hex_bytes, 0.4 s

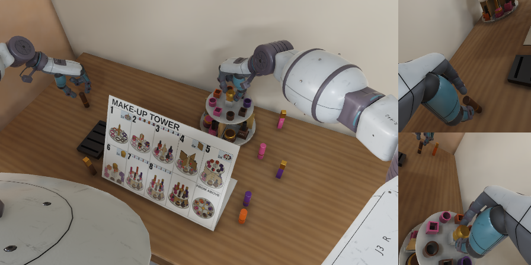R 97 743 722, -1 100 6, -64 -5 77, 17, tips 22 31 153, 27 81 156, 9 56 78. L -470 837 823, 5 100 1, -90 5 -43, 16, tips 22 -32 153, 23 -82 155, 9 -55 92. Base. Camera 923, -1 80 60, 100 1 0

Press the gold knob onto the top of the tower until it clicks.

801804805800800800C667F57958027E08938018007F38477FE80C890800800800EC57F67D4801803851801800800800800800800
